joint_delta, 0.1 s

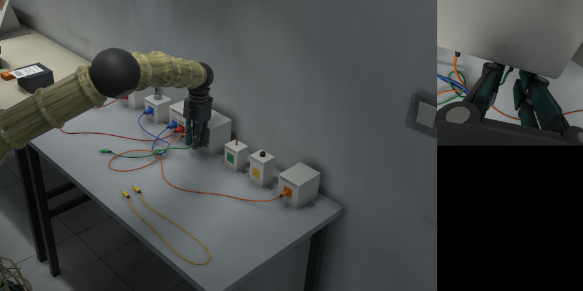R joints 128 32 35 88 -51 -69 26, 816 -275 67, -8 -1 -100, 9 -100 0, 23. Torso joints 479. Base. Camera -80 -1534 1005, 53 67 -53, 79 -61 2

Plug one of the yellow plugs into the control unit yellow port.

R520518506528487488470503 B500500500
